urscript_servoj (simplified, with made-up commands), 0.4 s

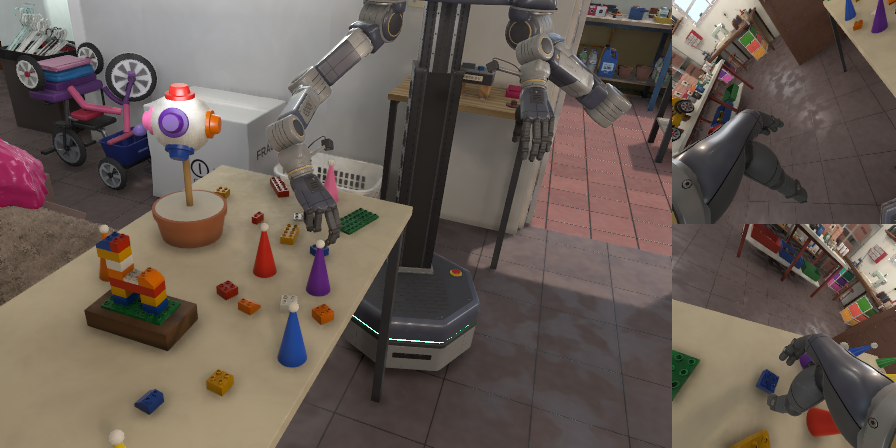R joints 41 61 -60 39 82 -62 -61, 636 -328 809, 0 0 -100, 72 69 0, 56, tips 15 11 124, 24 82 125, 6 82 125, -10 41 66, -21 39 60. L joints 48 60 -76 125 36 -100 57, 431 147 975, -1 0 -100, -100 0 1, 96, tips 15 12 123, 21 -106 124, 4 -106 125, -13 -107 122, -28 -104 102. Torso joints 574. Base. Camera 1682 -276 1422, -87 -1 -49, -5 100 5
right: servoj([0.7157, 1.0570, -1.0492, 0.6775, 1.4241, -1.0895, -1.0695])
right: rq_move(106)
right: set_thumb([0.015, 0.011, 0.124])
right: set_index([0.024, 0.082, 0.125])
right: set_middle([0.006, 0.082, 0.125])
right: set_ring([-0.010, 0.041, 0.066])
right: set_little([-0.021, 0.039, 0.060])
left: servoj([0.8391, 1.0428, -1.3220, 2.1848, 0.6361, -1.7487, 0.9878])
left: rq_move(0)
left: set_thumb([0.015, 0.012, 0.123])
left: set_index([0.021, -0.106, 0.124])
left: set_middle([0.004, -0.106, 0.125])
left: set_ring([-0.013, -0.107, 0.122])
left: set_little([-0.028, -0.104, 0.102])
set_torso([0.574])
set_base([0.000, 0.000, 0.0000])

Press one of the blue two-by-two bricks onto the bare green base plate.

right: servoj([0.7225, 1.0519, -1.0514, 0.6909, 1.4189, -1.0902, -1.0626])
right: rq_move(117)
right: set_thumb([0.015, 0.015, 0.124])
right: set_index([0.024, 0.078, 0.125])
right: set_middle([0.006, 0.078, 0.125])
